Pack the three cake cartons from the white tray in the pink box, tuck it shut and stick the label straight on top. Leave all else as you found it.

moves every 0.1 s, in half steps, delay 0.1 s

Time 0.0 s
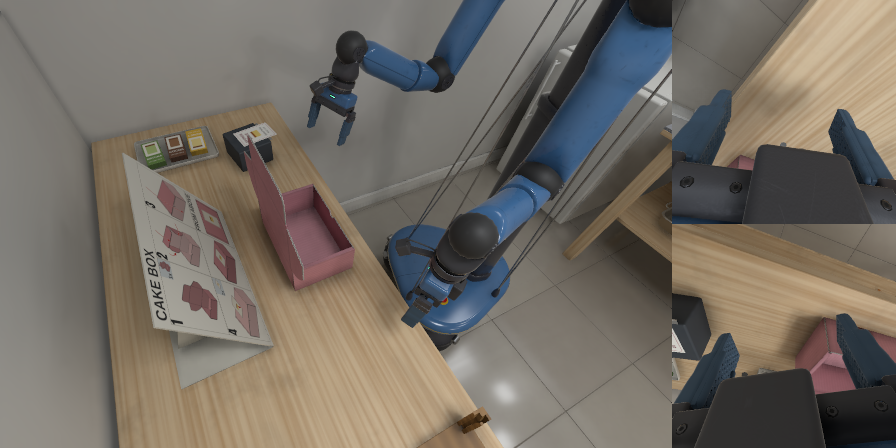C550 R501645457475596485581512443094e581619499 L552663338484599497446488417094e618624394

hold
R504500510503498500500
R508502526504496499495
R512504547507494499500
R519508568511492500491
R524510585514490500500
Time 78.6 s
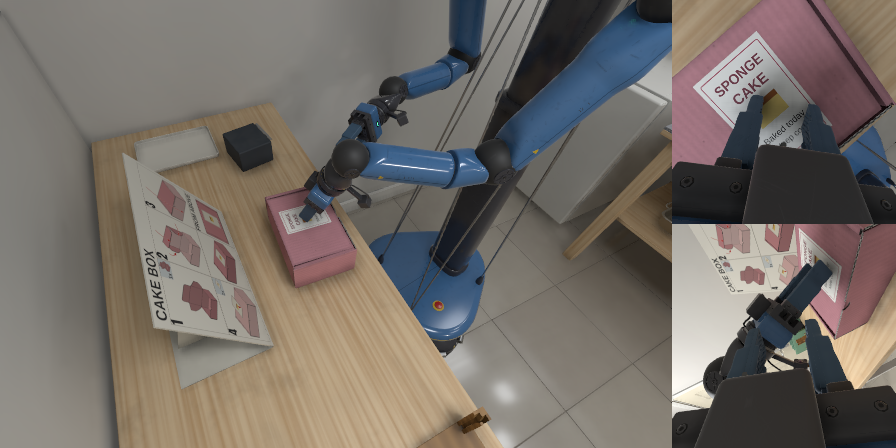C550 R512634423444530423531594514040e604616521 L492661399462591519544500590039e592616399

L500516500499500501500
L501514501497500506500
L503514500497500508500
L501514499498500507500
L501514499497500503500
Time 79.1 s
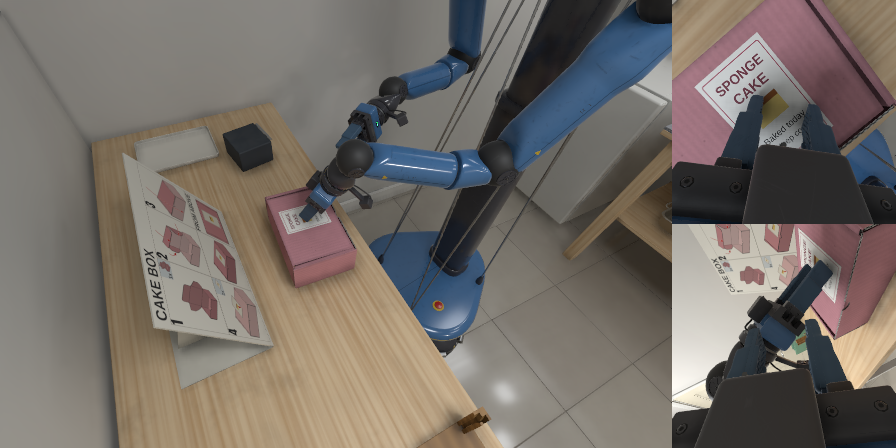C550 R512634423444530423531594514040e604616521 L492661399457589517544504590039e595617399

hold
L500516500
hold
hold
hold
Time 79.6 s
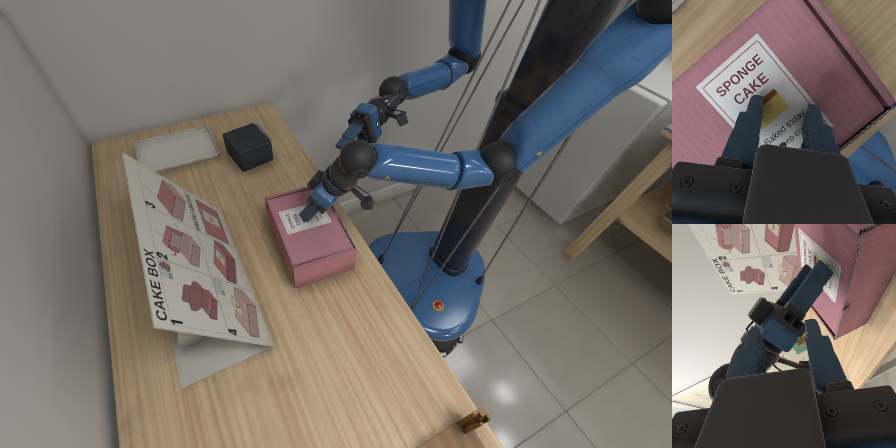C550 R512634423444530423531594514040e604616521 L492661399456588517544505590039e596618400

hold
R494502500
hold
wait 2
L500502500
L503488500499500499503
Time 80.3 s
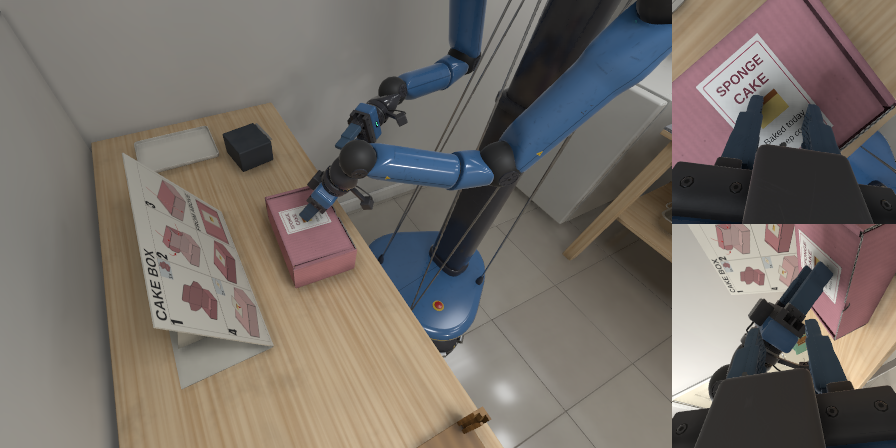C550 R512634423444530423531594514040e604616521 L492661399456588517544505590039e596618400

L506468500
L511450500499500501511
L528440503
L544434505500500500510
L551432506
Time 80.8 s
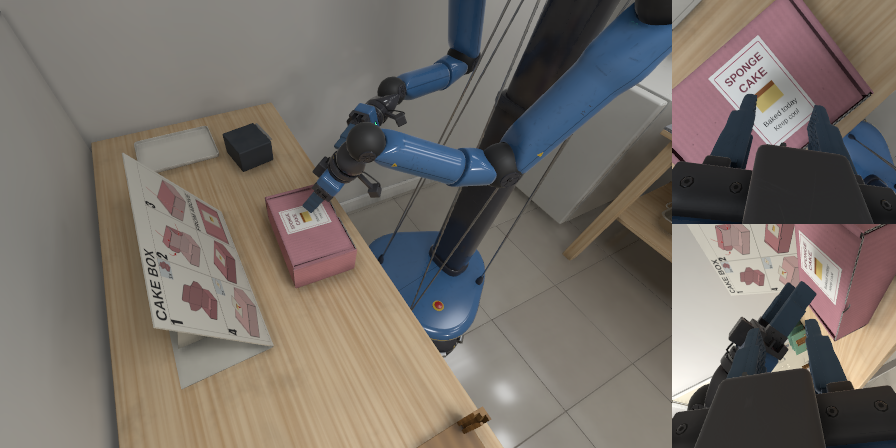C550 R511634423444530423531594514040e604616521 L496649400456588516544506590057e598619400

L552430505500500500507
L549436505
L541444505501500499503
L530460505
L520474503
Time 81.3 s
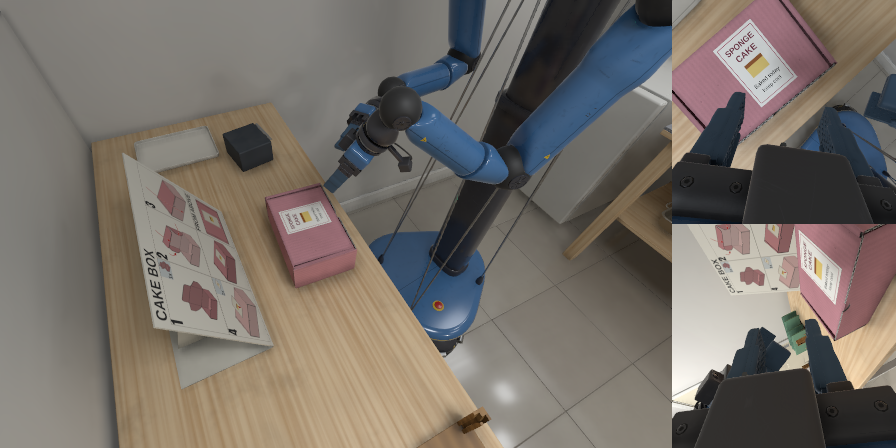C550 R511634423444530423531594514040e604616521 L509632401456588516544506590070e603621401

L510488502
L503496500
hold
L500500500
hold
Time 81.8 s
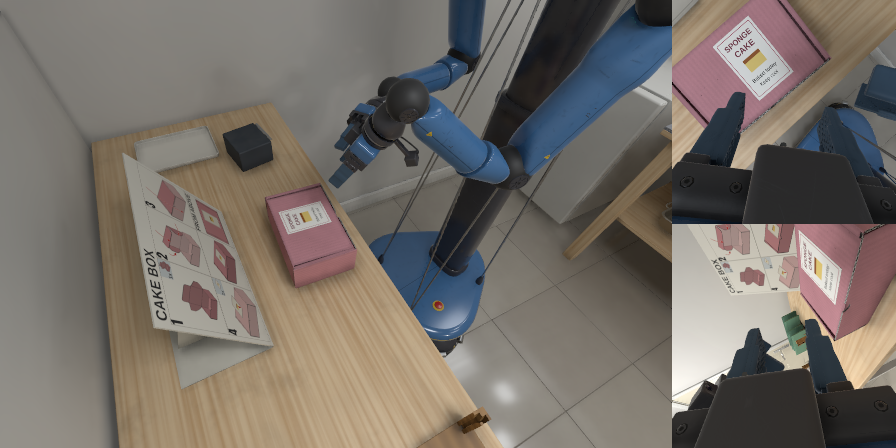C550 R511634423444530423531594514040e604616521 L511630401456588516544505590070e603621401

hold
hold
hold
hold
hold
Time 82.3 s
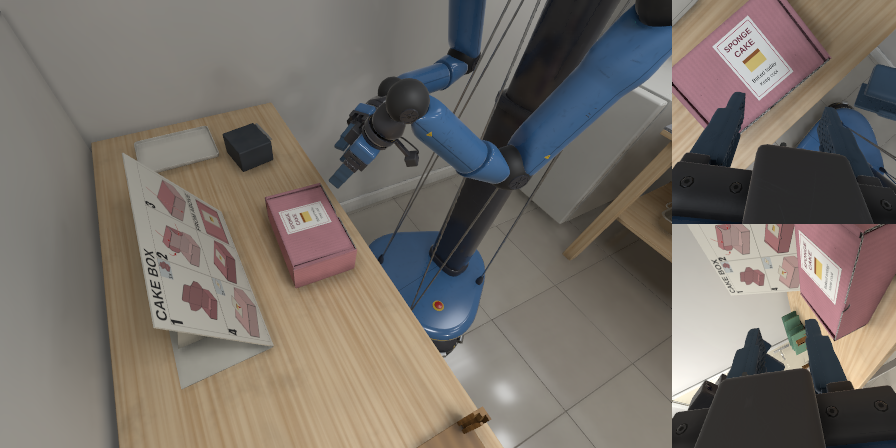C550 R511634423444530423531594514040e604616521 L511630401456588516544505590070e603621401

done
